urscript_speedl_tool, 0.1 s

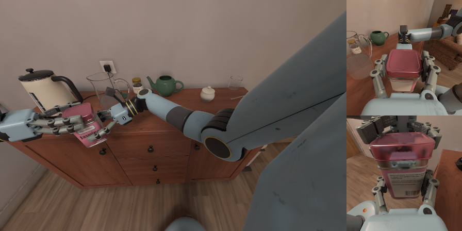R -292 302 267, -82 21 -53, -54 0 84, 72. L -284 227 273, 83 13 54, 54 0 -84, 80. Camera 1221, 0 66 76, 100 0 0

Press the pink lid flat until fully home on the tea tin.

speedl(in_tool([0.000, 0.000, 0.000, 0.00, 0.00, 0.00]), a=5) # right
rq_move(102) # right
speedl(in_tool([0.000, 0.000, 0.000, 0.00, 0.00, 0.00]), a=5) # left
rq_move(86) # left
